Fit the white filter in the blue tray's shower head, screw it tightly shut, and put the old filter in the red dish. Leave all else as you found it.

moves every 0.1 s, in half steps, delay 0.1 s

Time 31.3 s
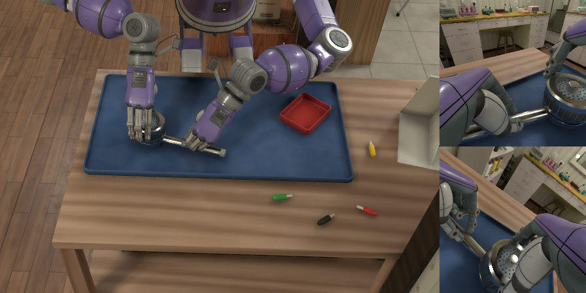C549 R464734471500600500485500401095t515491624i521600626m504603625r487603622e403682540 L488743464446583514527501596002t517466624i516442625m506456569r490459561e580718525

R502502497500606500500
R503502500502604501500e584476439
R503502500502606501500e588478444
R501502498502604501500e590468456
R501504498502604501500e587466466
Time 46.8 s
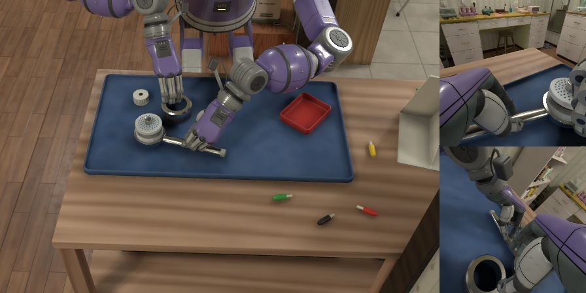C549 R477725489500600500531500405048t515514625i521579626m504576626r488576622e400682544 L488743464446583514527501596002t517465624i516442625m506456568r490459561e580718525

R460500438500520500500t500508500i500494500m500496500r500496500
R461502441500518500500t500504500i500496500
R465502449500516500500t500502499i500497499
R472504456500512500500i500499500
R480512469499510502500
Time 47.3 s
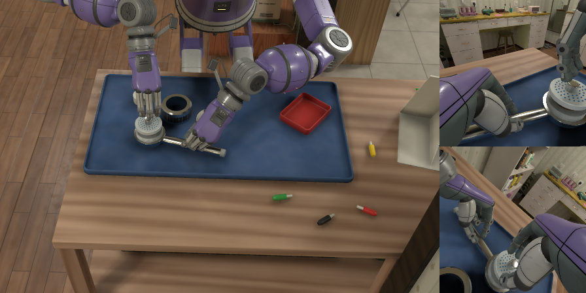C549 R467725475500600501515501401033t515522624i521570625m504571625r488571622e401683542 L488743464446583514527501596002t517465624i516442625m506456568r490459561e580718525

R488520482499508502500
R494522491
R498520496498502499500
R501518498
R501512498500502500500e499496502
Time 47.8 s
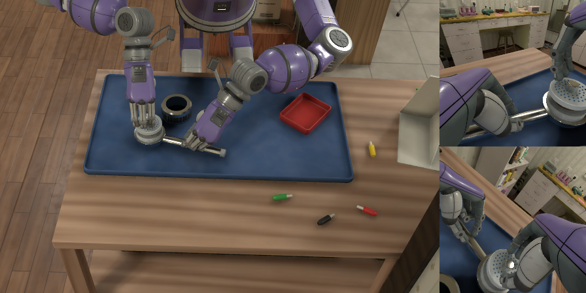C549 R465730471500600500510500401033t515522624i521571626m504571625r488571622e402685541 L488743464446583514527501596002t517465624i516442625m506456568r490459561e580718525

R501506498
hold
hold
Rt500502501i500495500m500497500r500497500
Rt500504501i500493500m500495500r500495500
Ri500493500m500494500r500495500
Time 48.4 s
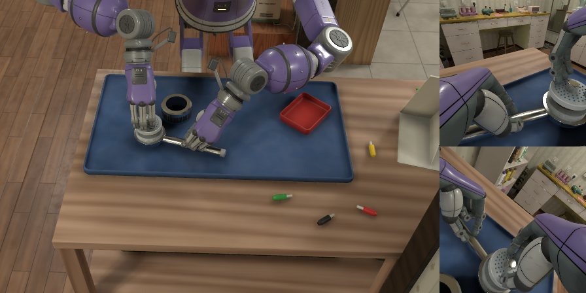C549 R465731471500600500510500400031t515523624i521569626m504569626r488570622e402684541 L488743464446583514527501596002t517465624i516442625m506456568r490459561e580718525

Rt500506500i500493500m500494500r500494500
Rt500506500i500493500m500494500r500494500
Rt500506500i500493500m500494500r500494500
Rt500506500i500493500m500494500r500494500
Rt500506499i500497499m500494499r500494500
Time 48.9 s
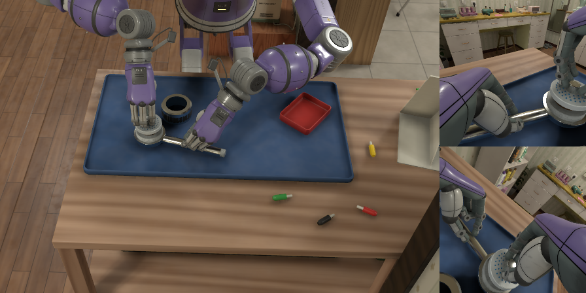C549 R465731471500600500510500400013t515531625i521559626m504560626r488561622e402684541 L488743464446583514527501596002t517465624i516442625m506456568r490459561e580718525

Rt500502499i500496498m500499499r500494500
Rt500507498i499494498m500498499r500493500
Rt501512496i499491497m501497498
Rt501514495i499491497
R498500499t501514496i499491497m500495498
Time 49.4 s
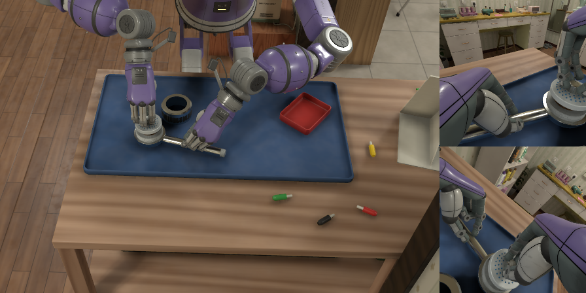C549 R465731471500600500510500400009t515533624i521556626m504559625r488551622e402684541 L488743464446583514527501596002t517465624i516442625m506456568r490459561e580718525

R498490499m500495498
R498480499i499490497
R490474493t501513496
R477474484
R459486471t501514495i500490496
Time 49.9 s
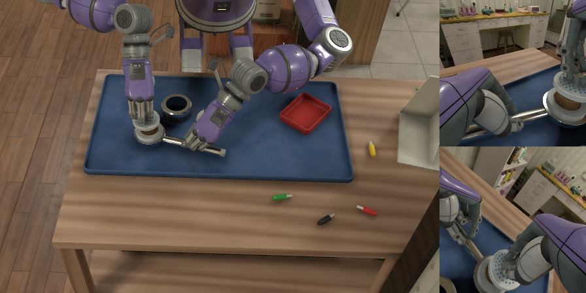C549 R463726470500600500510500400009t515534624i521556626m504559625r488551622e402683541 L488743464446583514527501596002t517465624i516442625m506456568r490459561e580718525

R441500459
R428510449
R425516447
R438530456
R456546469
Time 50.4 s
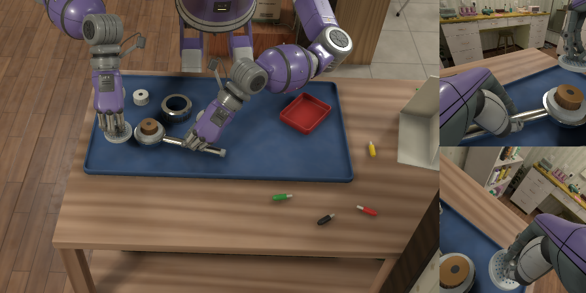C549 R447727459500600500510500400008t515534624i522555626m504559626r488551622e400686543 L488743464446583514527501596002t517465624i516442625m506456568r490459561e580718525

R475560483e497516500
R492560494e497514500
R498550499e497514500
R500538500t503514496m501494497e497510500
R500524500e498504499
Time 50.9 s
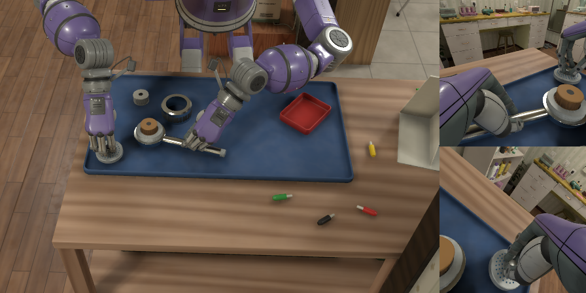C549 R442741456500600500510500400007t515534624i522555626m504559626r488551622e399690544 L488743464446583514527501596002t517465624i516442625m506456568r490459561e580718525

R501514498
hold
hold
Rt501511497i499494498m500496499 L502522501
R498502499t500504499i500498499m500499499 L502528501
R498500499t500499500i500501500m500501500r500501500 L502530501
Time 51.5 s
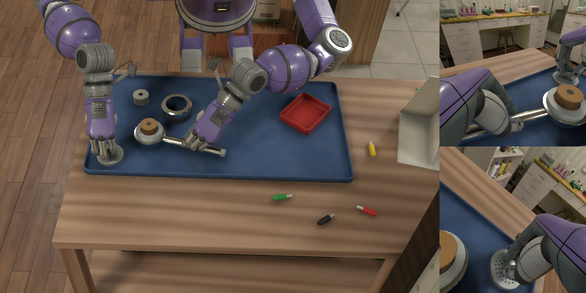C549 R442744456500600500510500400008t515534624i522555626m504558625r488551622e399691544 L488743464446583514527501596002t517465624i516442625m506456568r490459561e580718525

R500496497t500499500i500501500m500501500r500502500
R500482497t500498500i500502500m500502500r500503500 L500528500
R501468498t500498500i500502500m500502500r500503500
R504450501t500495500i500507500m500506500r500507500 Lt498493498
R513442506t500490500i499513500m500510500r500517500
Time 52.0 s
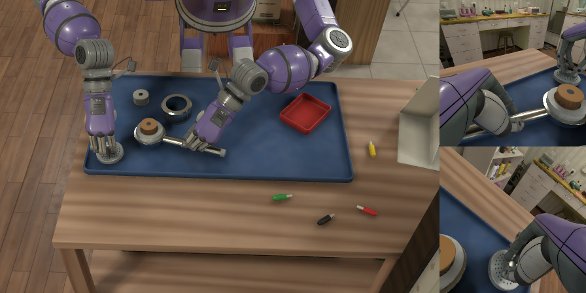C549 R442740456500600500510500400013t515531625i522557626m504561625r488554622e399690544 L488743464446583514527502596002t518466624i516442625m506456568r490459561e580719525

R532452520t500486500i499517500m500515500r500521500
R552474534t500483500i499519500m500517500r500521500
R568490543t500488500i500514500r500515500
R578498550e509486491 Lm500500501
R569506544e510486490
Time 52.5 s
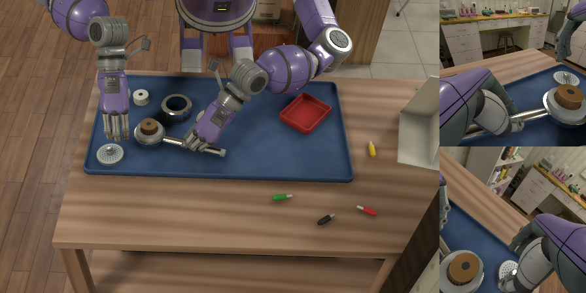C549 R453729464500600500510500400052t515513625i521580626m504581626r487579622e400687544 L488743464446583514527502596002t518466624i516442625m506456568r490459561e580719525

R552512534
R527522517
R513530506
R503528500
R500522497
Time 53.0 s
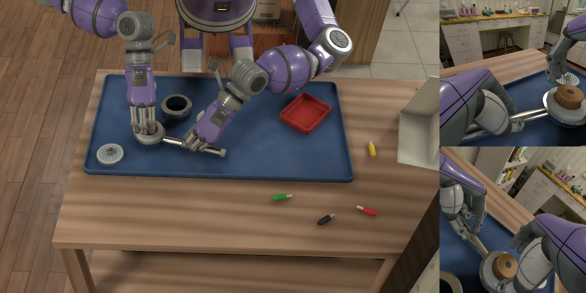C549 R465733472500600500510500400057t515511625i521583626m504583625r487583622e401686541 L488743464446583514527502596002t518466624i516442625m507456569r490459561e580719525

R500512497
hold
hold
hold
Rt500508500i500495500m500494500r500495500
Rt500513500i500489500m500489500r500489500
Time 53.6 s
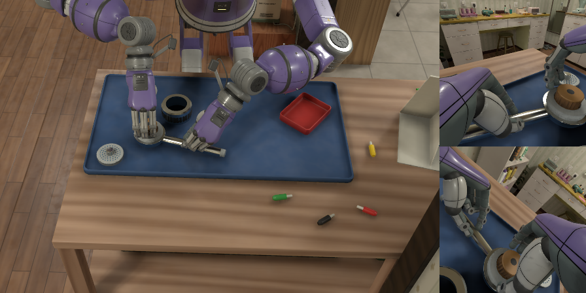C549 R465736472500600500510500400057t515511625i521583626m504583625r487583622e401687541 L488743464446583514527502596002t518466624i516442625m507456569r490459561e580719525

Rt500514500i500488500m500488500r500488500
Rt500507500
Rt500506498i499496499m500499499
Rt502518494i499490497m500496497
Rt503531488i499482494m500491496
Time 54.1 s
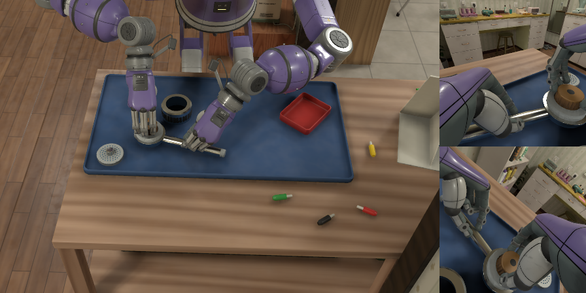C549 R465736472500600500510500400036t515523624i521574626m504574626r488570622e401687541 L488743464446583514527502596002t518466624i516442625m507456569r490459561e580719525

Rt503528490i499483495
R500498497t502521494i499484496m501490498r500498500
R498494496
R498486496t501521494
R500478497t502525492i499482496m500489497 Lr500500501
R501472498t502529490i499480495
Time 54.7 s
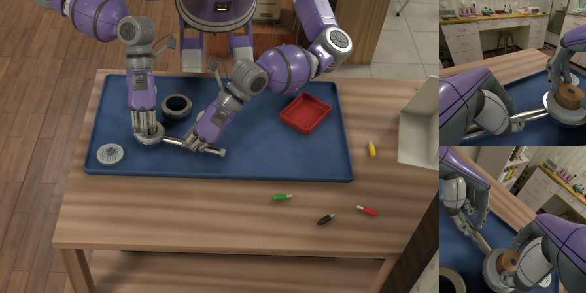C549 R465735472500600500510500400034t516525624i521573625m504574625r488568622e401686541 L488743464446583514527501596002t518466624i516442625m507456569r490459561e580719525

R500474500t501522494i500485497m500491498
R500480497
R500492497
Rt502523493
hold
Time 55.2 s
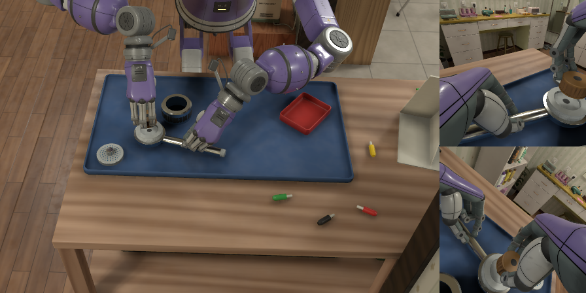C549 R465729472500600500510500400034t515524624i522572625m503574626r488568622e402684541 L488743464446583514527502596002t518466624i516442625m507456569r490459562e580719525

hold
hold
hold
R498504496
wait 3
L502518501t499496499i500503499
L502508501t500501500i500501500
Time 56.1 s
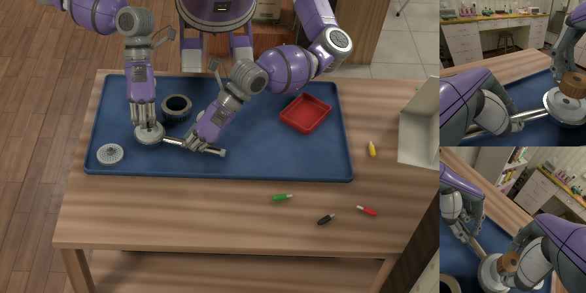C549 R465729472500600500510500400034t515524624i522573625m503574626r488568622e402685541 L488743464446583514527501596002t518466624i516442625m507456569r490459562e580719525

L500494500502498497500i500499500
R501500498 L502478501501498496500t500502500i500498500
L513466506501496496500t500502500i500498500
L526460511501494496500t499506500i499493500m500500502r500500501
L551472521500494493500t498505500r500501503
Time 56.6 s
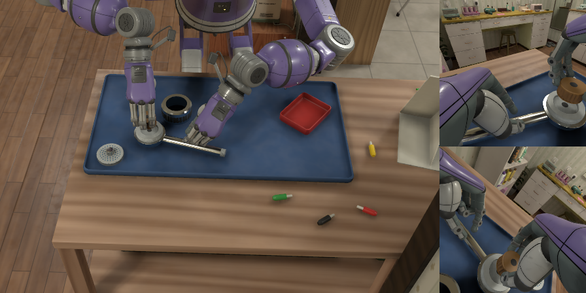C549 R465729471500600500510500400034t515524624i522573625m503574626r488568622e402685541 L490738465448585514525499597006t518468624i516440625m507456569r490459562e581716525

R500498500 L571482531500492490500t498504500m500500502r500501503e564480520
R506486502 L587490539501488488500t498502500m500500502r500501503e575480528
R517476504 L597488543502488487500
R538482509 L599486543500488486500i500499500m500500502
R561494514500502500500e531478470 L599486543500488486500
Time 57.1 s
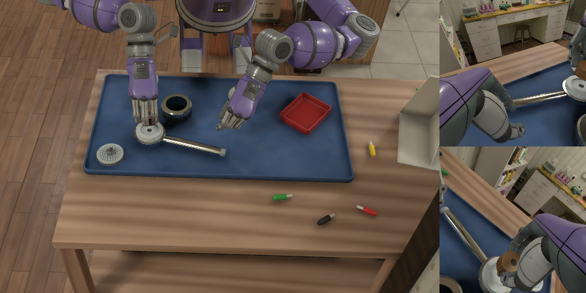C549 R467726472500600500510500400034t515524624i522573625m503574626r488568622e402684540 L512733474456589509515498599013t516473624i515434625m507456573r490460566e598711531

R584504520e548476456 L601488544503488485500m500501501
R599506523500502500500e561476448 L601488544503488485500
R605506525500502500500t503524492i499484496m501490497e571478445 L599488543502488487500
R606508526500504500500t503528490i499482495m501489496e581480444 L599488543500488486500
R606508526t504531489i498480495m501488496e584482449 L598488542500488486500
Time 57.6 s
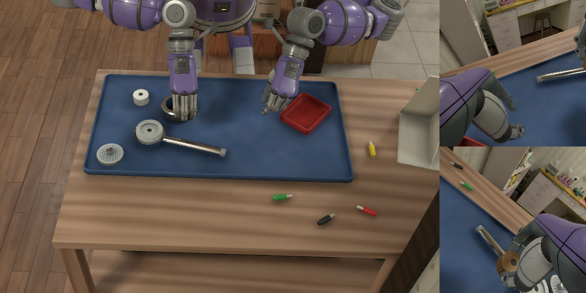C549 R492727477500600500508500400033t515525624i522573625m504574626r488568622e416678529 L539730486467594504503496600013t516473624i515433625m507457574r490460566e616706545

R609508525501502498500t503533488i498479494 L599486543502488487500
R609506525500502500500 L601486544502488487500
R608506524500504500500 L599488543502488484500
R608506524 L599488543502488484500
R606506526 L599488543502488487500
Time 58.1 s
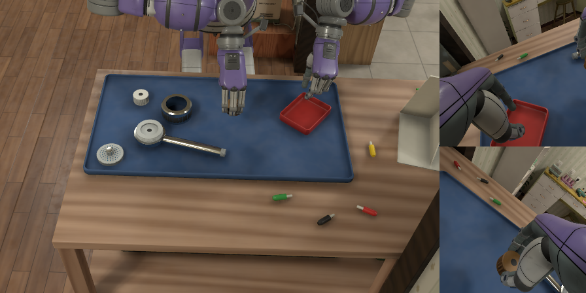C549 R520729484500600500504500400033t515525624i521573625m504573625r488568622e441674517 L566727497479598501491497600013t516473624i515433625m507457574r490460566e630702564

R606508526498502499500e608494488 L599488543502488487500
R608508527498504499500 L599488543500486486500
R609506525 L599486543500486486500
R605506525500502500500 L598488542502488487500
R599510523500502500500e596530509 L592488540502488487500
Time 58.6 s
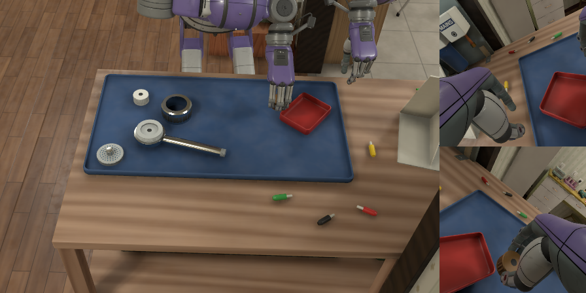C549 R549731491500600500502500400033t515525624i521573625m504573625r488568622e470673514 L593724508491600500478498598013t516473624i515433625m507457574r490460566e637697587

R588512520e588540510 L584490537501490488500
R563518515500502497500e565538509 L564492528500492490500
R538520509t503529490i500481495e537536504 L543496518500494493500
R515516503t502526492i500483496m500490497e516528499 L521498508
R504506501500500500500t502522493i500485496m500491497
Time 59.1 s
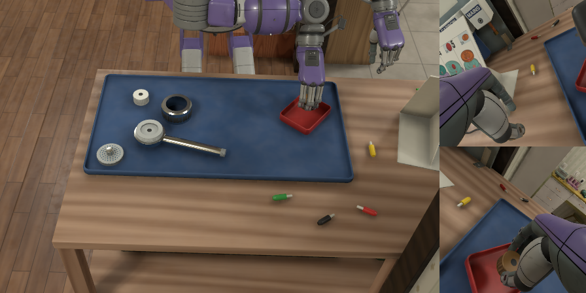C549 R567735495500600500500500400033t515525624i521573625m504573625r488568622e490682516 L611722516500600500471500596013t516473624i515433625m507457574r490460566e637694604

hold
hold
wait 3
R499498502
hold
hold
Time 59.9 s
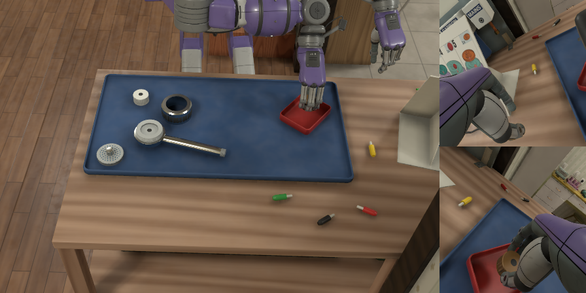C549 R567735495500600500500500400034t515524624i522572625m503573625r488568622e491683516 L611721516500600500471500596013t516473624i515433625m507457574r490460566e637694604

hold
R498514503
R495528507
R497534505
R499532502e502524497
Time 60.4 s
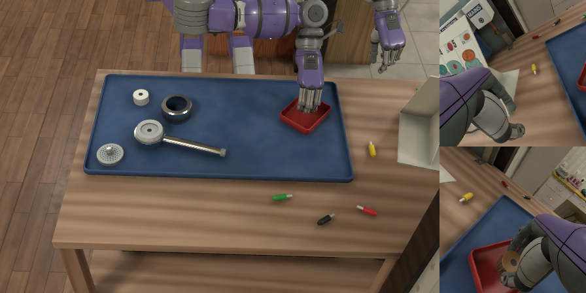C549 R566739496500600500500500400034t515524624i522572625m503573625r488568622e490685516 L611721516500600500471500596013t516473624i515433625m507457574r490460566e637694604

R500526500e501532496
R500516500e498528496
R500508500
R500502500
hold
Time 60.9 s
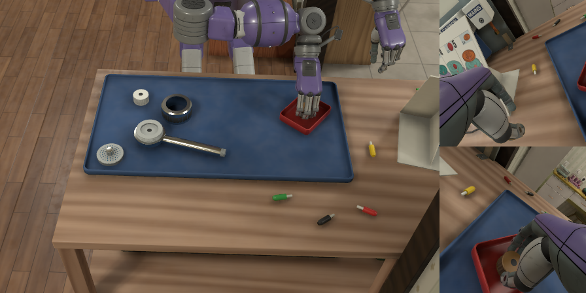C549 R566743496500600500500500400033t515524624i522572625m503573625r488568622e490691515 L611721516500600500471500596013t516473624i515433625m507457574r490460566e637694604

Rt502526491i499484496m501490497
Rt502522494i499487497m501492498 Lt500497500i500501500
Rt500507498i500496499m500497499 Lt499495500i500507500
R500500500t500499500i500501500m500501500r500501500 Li500509500
R500498500t500499500i500501500r500502500 Lt500496500i500504500
R500494500t500498500i500502500m500502500r500503500 L498500499t500496500i500504500
R500480500t500498500i500502500m500502500r500503500 L486502495499502502500t500498500i500501500
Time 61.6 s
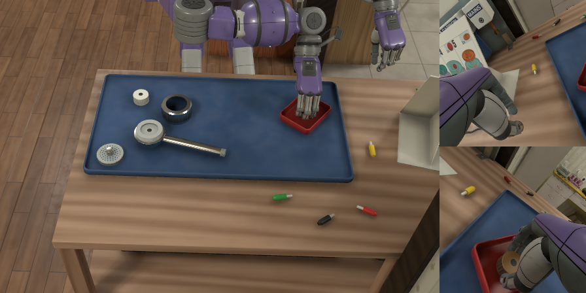C549 R566743496500600500500500400038t515522624i522574625m504575625r488570622e490691515 L611722516500600500471500596005t515468624i516440625m507457574r490460566e637694604

R497466500500498500500t500493500i500506500m500506500r500507500 L469502488499504504500t501492498i502509498m500500499r500500499
R486460500500496500500t500491500i500507500m500507500r500512500 L447504478500506507500t500498500i500501500m499500500r500500501
R470462498500494500500m500505500r500510500 L427504468500510510500t501493498i501506498r500500499
R440474495500490500500 L413506461501512513500t501487495i502512495m500500497r500500497
R414490493500486500500 L404506459501512513500t499502501i499497501m500500501r500499500e495510416
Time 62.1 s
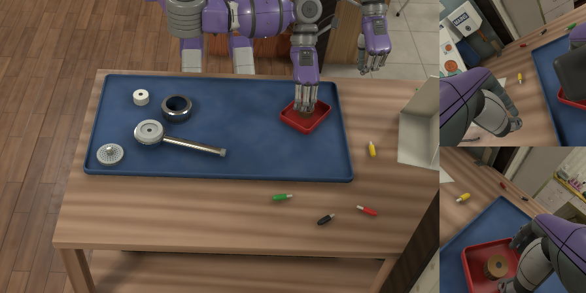C549 R562734496500600500504500400054t515513624i522581625m504582625r487582622e486686514 L598722510494600500477498597000t516461623i517447624m506457574r490460566e637695596

R398500492500486500500 L402508458501512513500r500500501
R390500493502484501500 L401506457498514513500
R389500495502484501500i499500500 L402508458500514514500
R386500496500484500500 L401506457500514514500
R385502497500484500500 L401508457500512514500
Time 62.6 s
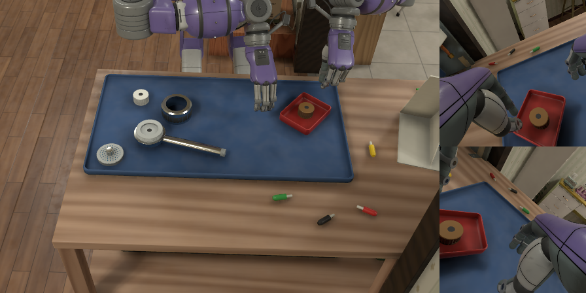C549 R533734494500600500518500402055t515512624i521582625m504582625r487583622e456685511 L571724499482598502489496599000t515464625i516443626m506457575r490460566e633699572

R385500500502484501500 L401508457498512516500e461512424
R387500504502484501500 L401508457500514514500e457510426
R385500507502484501500 L401506457498514513500e451512427
R385502510502484501500 L402508458498512513500e448516432
R388500514502484501500 L402506458500512514500e444516436
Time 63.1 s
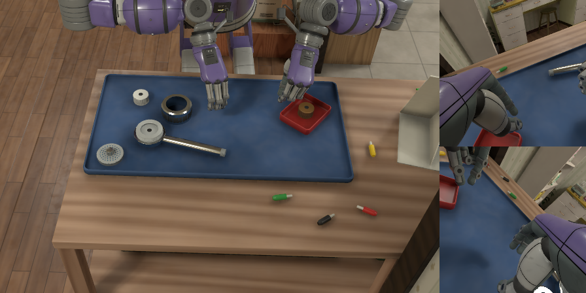C549 R502734496500600500533500406055t515512624i521582625m504582625r487583622e421689522 L544726488469595505502495600000t515464625i516442626m506457575r490460566e621703551

R390500518500484500500 L402506458500512514500e441518441
R387498521500484500500 L402508455498514516500e436518445
R385500522502484501500 L401510457498514516500e435518450
R389500522502484501500 L404508459498512513500
R397500521500484500500 L403508457498512513500
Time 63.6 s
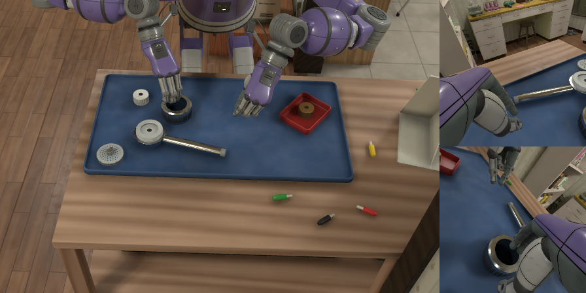C549 R472734501500600500547500412055t515512624i521582625m504582625r487583622e394693551 L517728477458590510515496599000t515464625i516442626m506457575r490460566e605707535

R404500518500486500500 L402506455500512514500
R426506514500490500500 L408506460500512514500
R454510509502492501500 L419506465498510513500
R478506504 L439506472498508510500e449500482
L459504478498504506500e464500489
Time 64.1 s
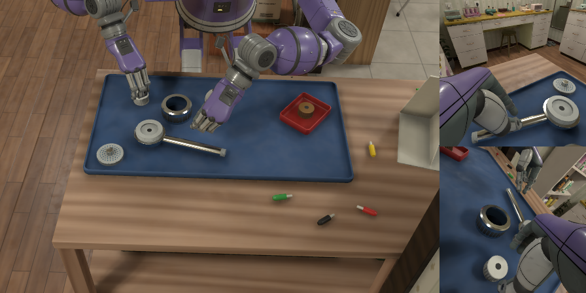C549 R453735505501600500556500417055t515512624i521582625m504582625r487583622e386697576 L492729466449585515526499596000t515464625i516442626m506457575r490460566e584711525

R500500500499500502500 L479500488e483498496
Le496502499
hold
hold
R511510505 L500510500
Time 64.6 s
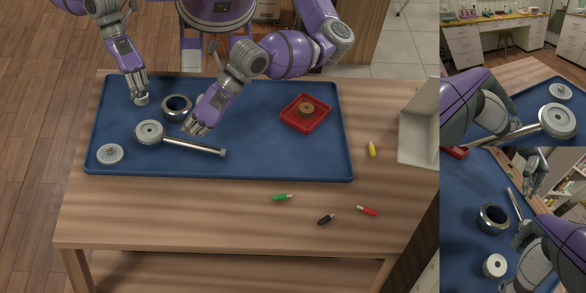C549 R453735505500600500556500417055t515512624i521582625m504582625r487583622e386697576 L488730464448584515527500596000t515464625i516442626m506457575r490460566e579711523

R520522509 L502522501
R517532507 L502532501500498500500
R508536503 L500538503
R502530501 L500538503
R500522500 L502534501
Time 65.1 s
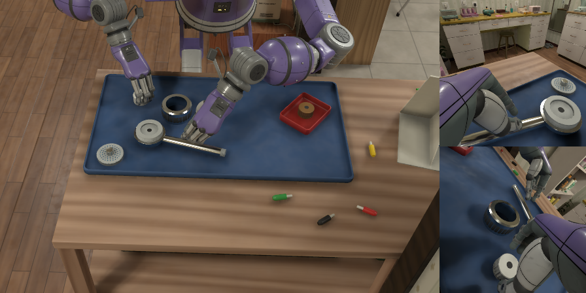C549 R456742506500600500556500417055t515512624i521582625m504582625r487583622e386697576 L488737465447584514526500596000t515464625i516442626m506457575r490460566e580714524

R500512500 L500528500
L501522498
L500516500
L500514500
L500516500
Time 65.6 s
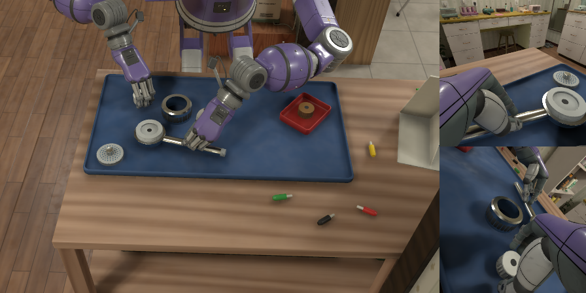C549 R456744506500600500556500417055t515512624i521582625m504582625r487583622e386697576 L488742465447584514526500596000t515465625i516442626m506457575r490460566e580718525

L500516500
Lt499498499
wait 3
Rt500503500i500497500m500497500r500497500 Lt498497499i500502499
Rt500509500i500492500m500492500r500491500 Lt498496499
Rt500512500i500488500m500488500r500488500
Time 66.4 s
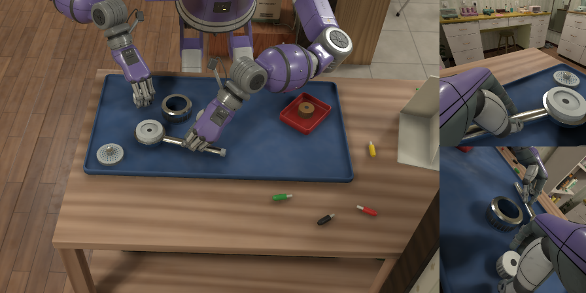C549 R456744507500600500556500417052t515513624i521580625m504581625r487581622e386697576 L488743464447584514526501596002t516466624i516441626m506457575r490460566e580719525

Rt500511500i500488500m500488500r500487499
Rt500506500i500493500m500496500r500495499 Lt500493498i501507498m500500498r500500499
Rt501511498i500496499m501499499r500498500 Lt500492498i501508498m500500497r500500497
Rt502525493i500489497m501496498
Rt504535487i500483494m501491496 Lm500500497r500500497
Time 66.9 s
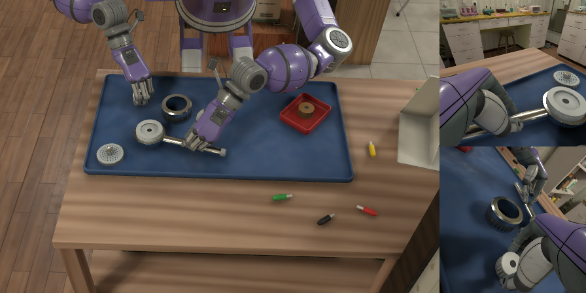C549 R456744507500600500556500417035t515522624i521572626m504573625r487569622e386697576 L488743464447584514526501596002t516465624i516442625m506456573r490460564e580719525

R498498499t503532488i499481494 Li501507498m500500497r500499498
R498488499t504533488i499477493m500486496r500497500
R500474497500504500500t504531489m500485496 Lm500500497r500499498
R500458493500506500500
R502448484500510500500t504532488 Lm500500498
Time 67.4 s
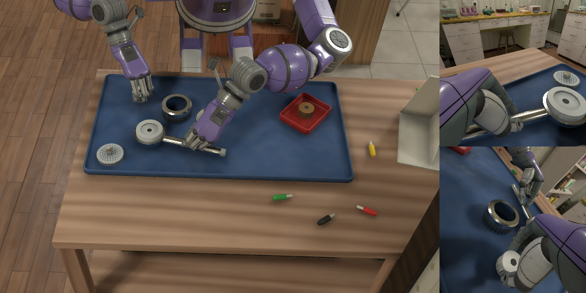C549 R456740506500600500555500416033t515524624i522572625m504573625r487566622e386697576 L488743464447584514526501596002t516465624i516442625m506456569r490459561e580719525

R503452461500516500500 Lr500500499
R506462436501520498500 Lt499493498m500500498
R508476413500526500500e522488420
R508482395500530500500e530484411 Lr500499499
R509486394500530500500e537482413
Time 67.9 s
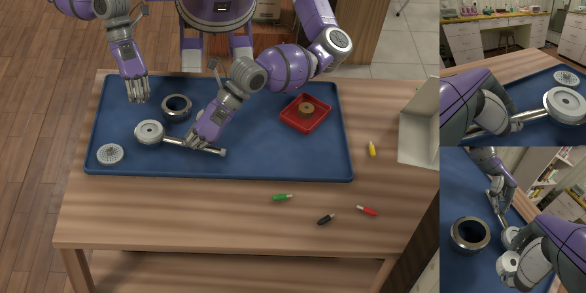C549 R457730491500600500539500408033t515524624i522572625m503572625r487566622e389695563 L488743464447584514526501596002t516465624i516442625m506456566r490459559e580719525

R509488401500528500500
R507492424499522502500 Lm500500499
R502496448497514500500
R500498473497508500500
R500500490
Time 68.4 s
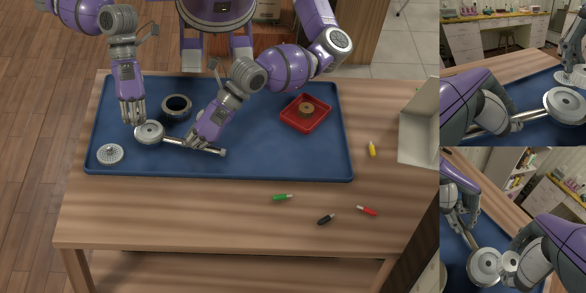C549 R458727471500600500520500402033t515524624i522572625m503572625r487566622e398692545 L488743464447584514526501596002t516465624i516442625m506456566r490458559e580719525

hold
hold
hold
R513508502
R525514506499500502500
R530520506
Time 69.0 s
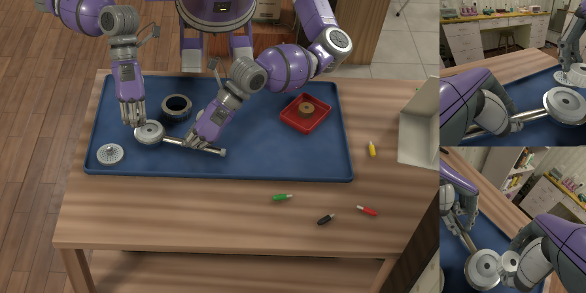C549 R460728471500600500519500402033t515524624i522572625m503572625r487566622e399692544 L488743464447584514526501596002t516465624i516442625m506456565r490458559e580719525

R525526506
R516534502
R507538500
R503534500
R500528500
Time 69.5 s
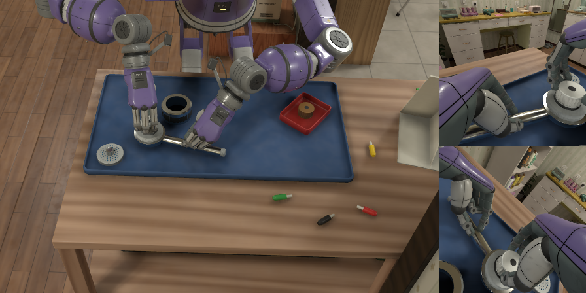C549 R465735472499600499520500402033t515524624i522572625m503572625r487566622e400694541 L488743464447584514526501596002t516466624i516442625m506456565r490458559e580719525

R498524499
R498528499
Rt504534487i499479494m501488496 L500514500
hold
hold
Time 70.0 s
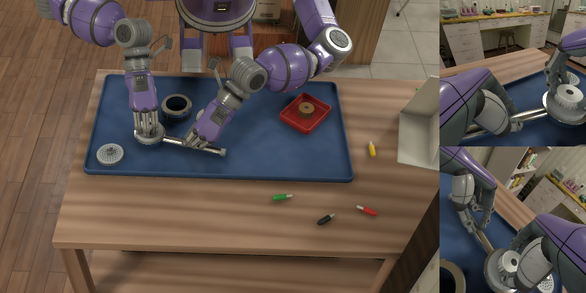C549 R465737472500600498519498402032t515524624i522571625m504572625r487566622e400695542 L488743465447584514526501596002t516465624i516441626m506456565r490458559e580719525

R497518500t501518496i499489498m500494499
R497510500t500499500i499500500m500499500
R498506499i500501500m500501500r500501500
R498502499t500498500i500501500m500501500r500502500
R500488500t500499500i500501500m500502500r500503500
R498472499t500498500i500502500m500502500r500504500
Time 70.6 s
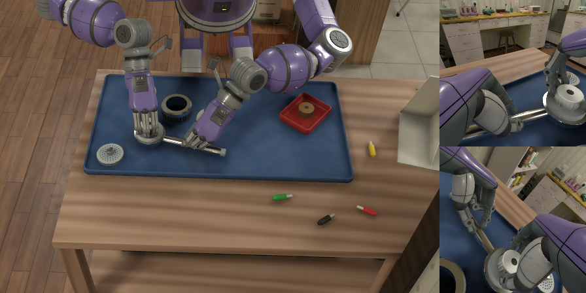C549 R465737472499600499520500402037t515521624i522574625m503574625r487567622e400695542 L488743465447584514526501596002t516465624i516442625m506456565r490458559e580719525

R490464493500502500500t500492500i500508500m500508500r500512500e499482502
R479466485500504500500i499508500m501506500r500511500e498482503 Le502500501
R460480474500504500500i499504500m501503500
R441492459500506500500t500498500
R427502451501508498500i500498500
